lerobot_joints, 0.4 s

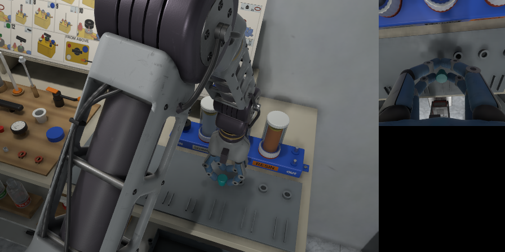R joints 11 35 111 0 34 82, 800 -101 53, 0 0 -100, -5 -100 0, 0, tips 18 -8 143, 18 4 141, -18 17 146, -18 -19 146. Torso joints 392. Camera 287 -162 748, 66 21 -72, 32 -95 2
{"j1.pos": 11.3, "j2.pos": 35.3, "j3.pos": 110.7, "j4.pos": 0.1, "j5.pos": 34.1, "j6.pos": 81.6, "grip.pos": 0, "thumb_x.pos": 18.1, "thumb_y.pos": -8.5, "thumb_z.pos": 143.3, "index_x.pos": 18.4, "index_y.pos": 4.1, "index_z.pos": 141.5, "middle_x.pos": -18.4, "middle_y.pos": 17.3, "middle_z.pos": 146.2, "ring_x.pos": -18.4, "ring_y.pos": -19.1, "ring_z.pos": 146.5, "t1.pos": 391.6}

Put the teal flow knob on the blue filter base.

{"j1.pos": 21.3, "j2.pos": 34.3, "j3.pos": 107.6, "j4.pos": 0.4, "j5.pos": 38.2, "j6.pos": 89.2, "grip.pos": 1, "thumb_x.pos": 18.1, "thumb_y.pos": -8.7, "thumb_z.pos": 142.9, "index_x.pos": 18.4, "index_y.pos": 3.9, "index_z.pos": 141.7, "middle_x.pos": -18.4, "middle_y.pos": 3.5, "middle_z.pos": 141.4, "ring_x.pos": -18.4, "ring_y.pos": -4.4, "ring_z.pos": 141.6, "t1.pos": 391.5}
